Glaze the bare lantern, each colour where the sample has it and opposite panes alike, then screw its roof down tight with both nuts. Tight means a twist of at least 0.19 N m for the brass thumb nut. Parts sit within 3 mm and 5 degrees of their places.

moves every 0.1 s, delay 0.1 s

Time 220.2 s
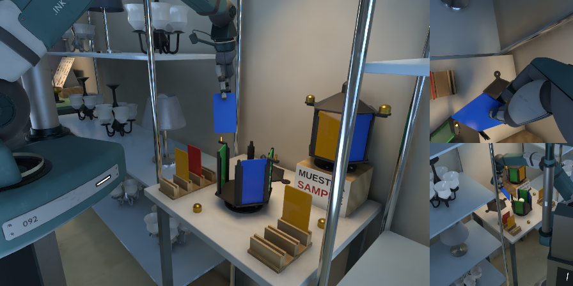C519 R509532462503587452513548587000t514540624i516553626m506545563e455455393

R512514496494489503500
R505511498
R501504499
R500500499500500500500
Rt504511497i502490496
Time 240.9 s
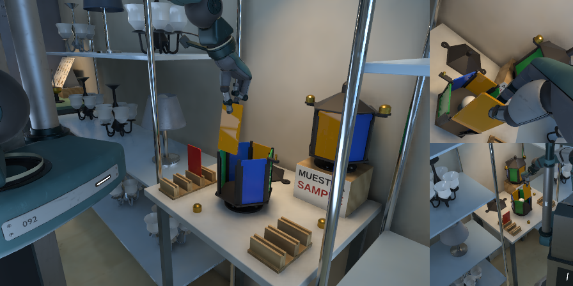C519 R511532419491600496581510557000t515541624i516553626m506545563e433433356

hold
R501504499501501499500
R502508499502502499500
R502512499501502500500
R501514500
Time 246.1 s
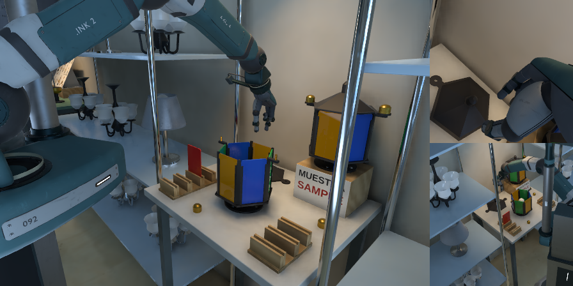C519 R541560473491599492570512570026t515519624i515575625m506544574e470471396

R506546511
R501540502
R500528500
R500514500
hold
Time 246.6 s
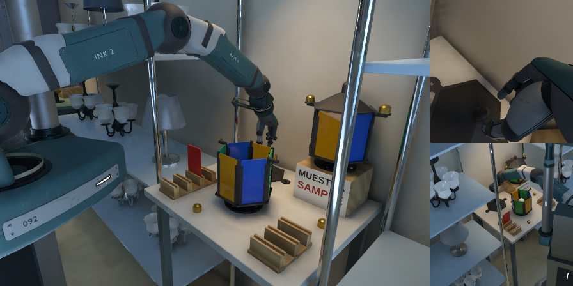C519 R544579480491599491569512571026t515519624i515575625m506544574e475488403

hold
R500500500500500500500
R500500500
R499501500
R499509499
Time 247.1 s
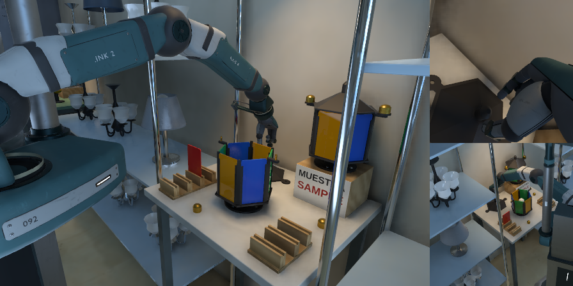C519 R544581480492599491569512571026t515519624i515575625m506544574e475489403

R499518500
R500522500
R499520500t501505500i500495500
R499512499
Ri500495500
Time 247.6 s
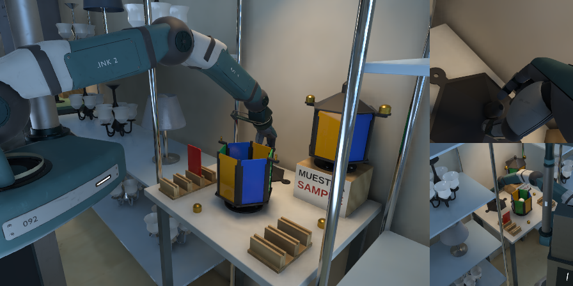C519 R544590480491599491569512571022t515521624i515572625m506544574e476494404

Rt500503500i500495500
R500500500t500503500i500495500
Rt500503500i500495500
Rt500503500i500495500
Rt500503500i500495500
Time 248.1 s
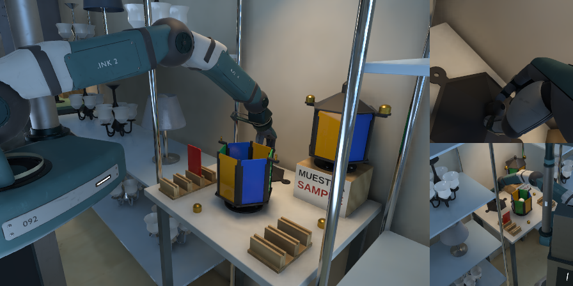C519 R544590480492599491569512571014t515526624i515565625m506544574e476494404

Rt500504500i500495500
Rt500504500i500500499
Rt500501500i501496499
Rt500506499i501491498m500500498
Rt501510497i502486496m500500497
Rt501512496i502486495m500500497
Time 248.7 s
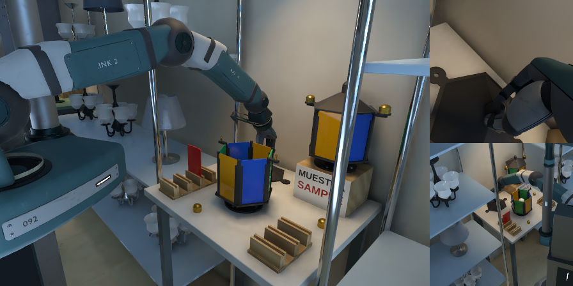C519 R544590480492599491569512571010t515528624i516561626m506544573e476494404

Rt501514496i502486495m500500497
Ri502487496m500500497
Rm500500497
Rm500500497
hold
R500498500m500500497
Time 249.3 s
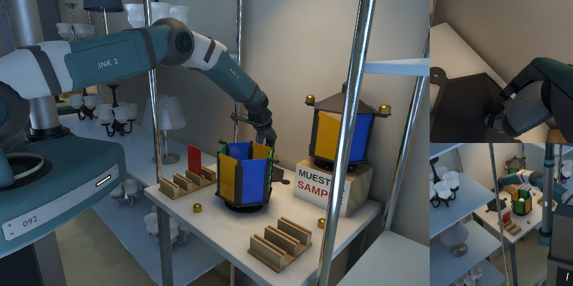C519 R544590480492599491569512571009t515528624i516560625m506544567e476494404

R500490500
R500480500m500500497
R500470499
R500462499
R500451500m500501499
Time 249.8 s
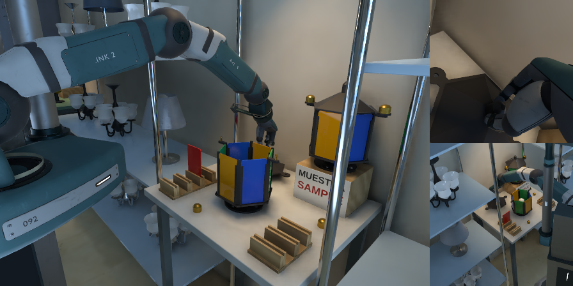C519 R544581480492599492569512571009t515529624i516560626m507544564e475490403

R499442500
R498437496
R495438489
R487452472499500500500
R479467454498500499500
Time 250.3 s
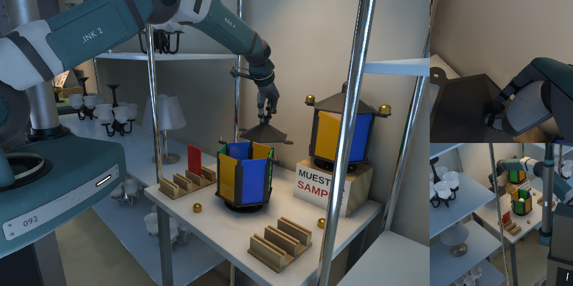C519 R543551476492599492569511571009t515529624i516560626m507545563e471473398

R475479444
R474485441498500499500
R473488441498500499500
R474488442498500499500
R477490448498501500500
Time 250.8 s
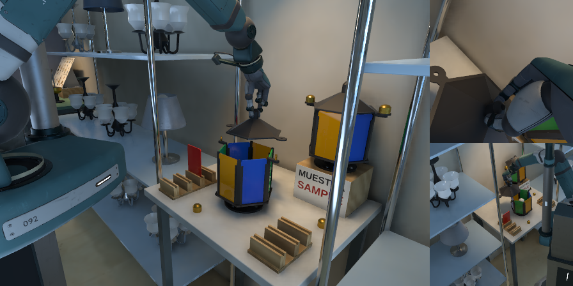C519 R529541447495599489570511571009t515529624i516560626m507545563e457448379

R482493456498501500500
R488499469498501500500
R493504480
R497505490
hold
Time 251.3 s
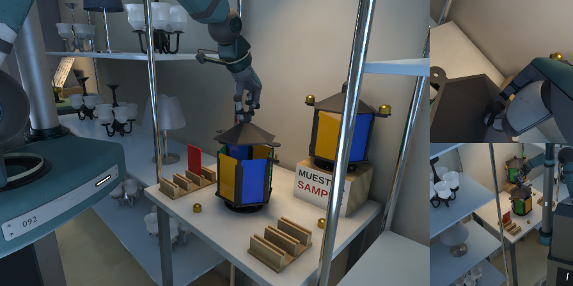C519 R521540430496599487571512569009t515529624i516560626m507545563e446438367

hold
hold
hold
hold
hold
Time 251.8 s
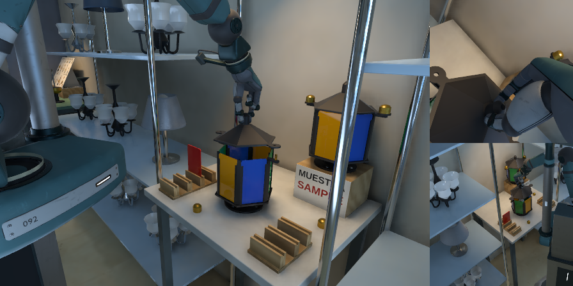C519 R521541430496599487571512569009t515529624i516560626m507545563e446438367

R500500500500499499500
R500502500500498498500
R500502500501498497500
R501502500501498497500
R500503499
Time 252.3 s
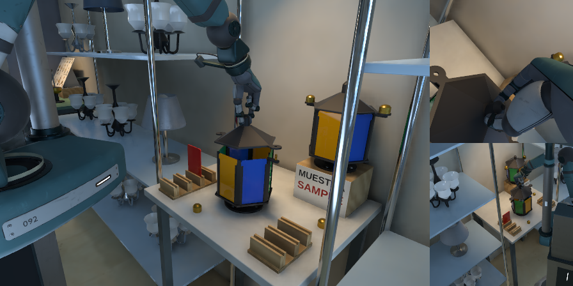C519 R521541430499599488570509571009t516529624i516560626m507545563e446438367

R500505499
R500506500
R500506500
R500506500
R500506499
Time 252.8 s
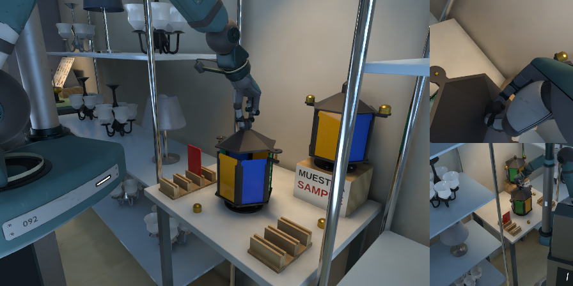C519 R521545430500599488569509572009t515529624i516560626m507545563e447439368

R500506499
R501505498
R501504498
R501504498
hold
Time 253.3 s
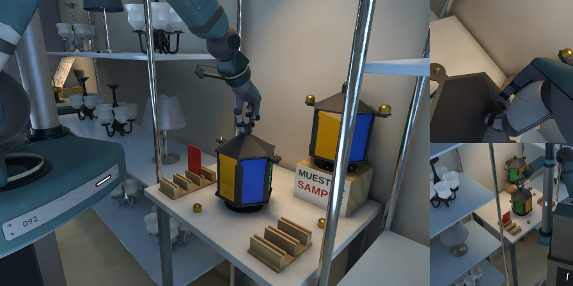C519 R522548429500599487569509572009t515529624i516560626m507545563e449440369

hold
R500500499500500500500t501510498i502490497
R500499499t500503499i500497499
R500498500t500499500i500501500
R500496500
R500487500t500498500i500502500
R500478499t500496500i499504500
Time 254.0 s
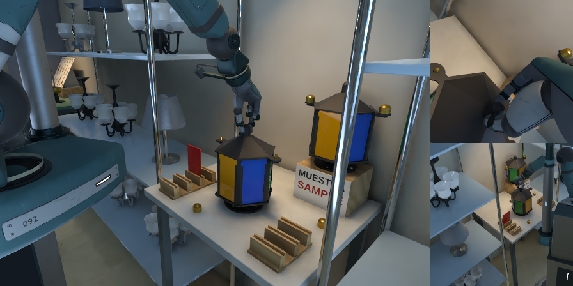C519 R522547429500599487569509572012t515527624i516562626m507545563e449440368

R500475499t500483500i500518500m500498503
R500478500t500482500i500521500m500499503
R500487500t500488500m500498508
R500495500m500499507
Rm500500506
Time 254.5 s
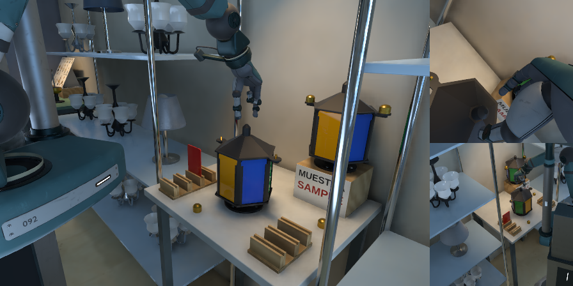C519 R522537429500599487569509572039t515510624i515584626m507543569e444437365

Rm500501503
hold
Rt500498500i501503500m499500505
Rt500491501i503510501m499502522
Rt500484500i506517499m498522542
Rt500482498i506516498m500555544
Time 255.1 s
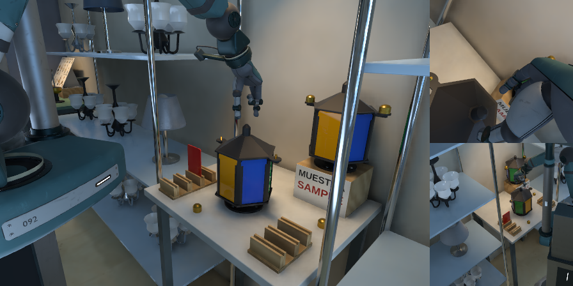C519 R522537429500599487569509572045t515506625i516589626m506543581e444437365

Ri505510498m501553527
Ri503505499m502537508
Rm501518500
hold
hold
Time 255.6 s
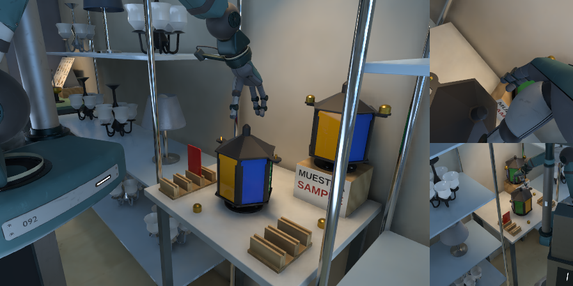C519 R522537429500599487569509572096t515488623i524606624m506602626e444437365

R490498497t500510502i500495502m500494500
R479499493501499499500t500517501i500488501m500488500
R464508488502498498500t500516501m500488500
R453519484503497498500t500511500i500490500m500488500
R447526482503497498500t500513500i500490500m500488500
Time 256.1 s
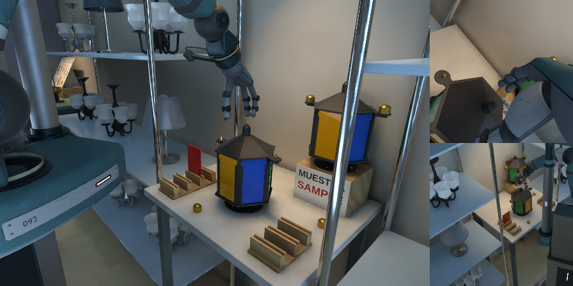C519 R513538426502599489568506573077t515503624i524595626m506596625e439435361

R446531482503496499500t500514500i500489500m500488500
R455540485502497499500t500511500i500490500m500488500
R467550490502497500500t500503500i500489500m500489500
R483559496t500502500i500496500m500495500
R494563500t500502500i500495500m500496500
